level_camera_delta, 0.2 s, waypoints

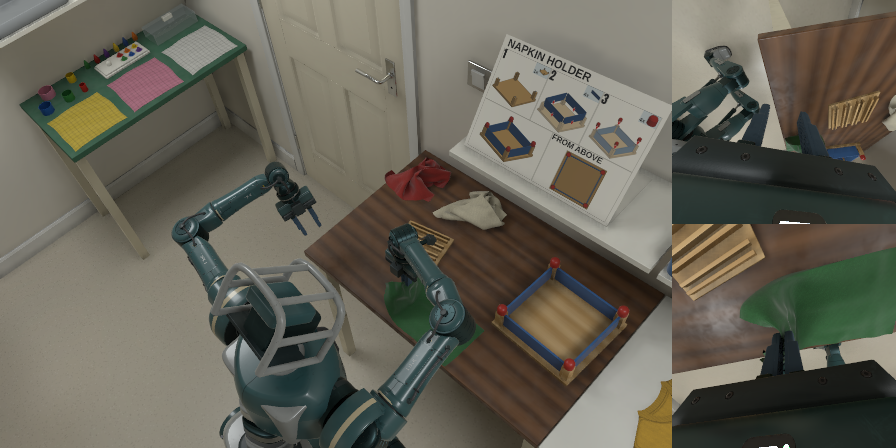R -11 1503 955, -1 100 1, 68 1 -74, 4. L -288 1467 1150, 33 91 -26, 89 -20 41, 40. Base. Camera 2369, -11 78 61, 99 14 0

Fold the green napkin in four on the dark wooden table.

R516490483503500503501 L500500500 B500500500
